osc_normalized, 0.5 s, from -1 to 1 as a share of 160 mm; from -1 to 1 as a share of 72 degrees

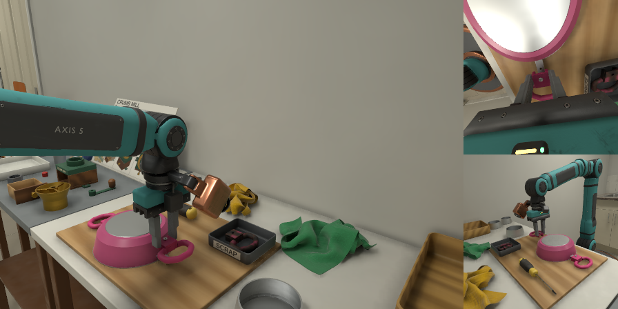R 556 162 76, 0 0 -100, 98 21 0, 32. Camera 308 -393 440, 58 76 -29, 80 -60 2

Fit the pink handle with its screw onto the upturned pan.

[0.001, 0.001, -0.026, 0.000, 0.000, 0.003, 0.50]
